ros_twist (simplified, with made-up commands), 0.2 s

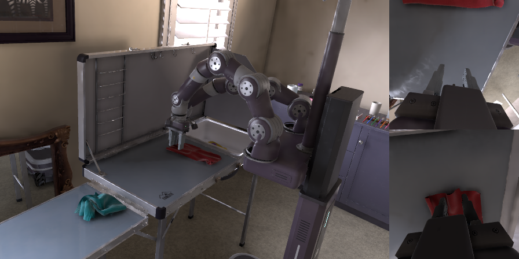R 622 -38 828, 17 2 -99, 11 -99 0, 35. L 479 158 914, -1 -1 -100, -100 3 1, 44. Base. Camera -365 1322 1580, 50 -78 -37, -81 -58 11

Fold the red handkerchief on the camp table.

right_twist: {linear: {x: 0.003, y: 0.003, z: -0.061}, angular: {x: 0.00, y: 0.01, z: 0.06}}
right_gripper: {position: 0.035}
left_twist: {linear: {x: 0.000, y: 0.000, z: 0.000}, angular: {x: 0.00, y: 0.00, z: 0.00}}
left_gripper: {position: 0.044}
cmd_vel: {linear: {x: 0.000, y: 0.000}, angular: {z: 0.00}}
